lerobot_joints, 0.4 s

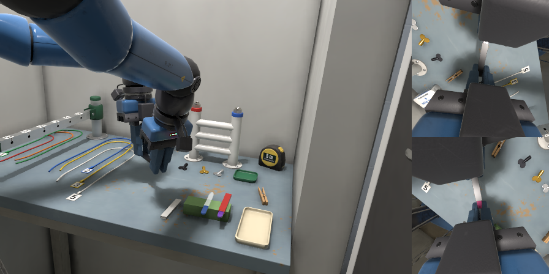R joints -39 24 49 19 -63 -65, 437 159 73, -4 34 -94, 99 13 0, 9. L joints 10 -1 87 9 -86 -92, 426 238 85, 2 -16 -99, -99 -14 0, 13. Torso joints 845. Camera 208 -433 359, 48 82 -32, 87 -49 7
{"right_j1.pos": -39.3, "right_j2.pos": 23.9, "right_j3.pos": 48.9, "right_j4.pos": 18.8, "right_j5.pos": -63.4, "right_j6.pos": -65.4, "right_grip.pos": 9, "left_j1.pos": 9.8, "left_j2.pos": -0.8, "left_j3.pos": 86.5, "left_j4.pos": 9.5, "left_j5.pos": -86.1, "left_j6.pos": -92.1, "left_grip.pos": 13, "t1.pos": 845.0}

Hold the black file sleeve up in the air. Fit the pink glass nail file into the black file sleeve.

{"right_j1.pos": -39.5, "right_j2.pos": 24.2, "right_j3.pos": 48.6, "right_j4.pos": 18.8, "right_j5.pos": -63.2, "right_j6.pos": -65.2, "right_grip.pos": 32, "left_j1.pos": 9.7, "left_j2.pos": -0.8, "left_j3.pos": 86.4, "left_j4.pos": 9.9, "left_j5.pos": -86.0, "left_j6.pos": -92.1, "left_grip.pos": 0, "t1.pos": 845.0}
